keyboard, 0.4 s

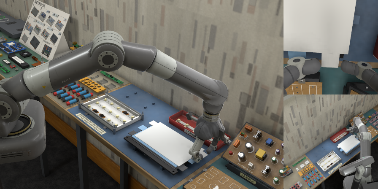R 270 867 1043, 0 100 0, 73 0 68, 33, tips 0 -29 158, 30 124 158, 0 27 160, -30 123 158. Base. Camera 899, 2 50 86, 100 -3 0

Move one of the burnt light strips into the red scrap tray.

> r11 ring 0 1 -1
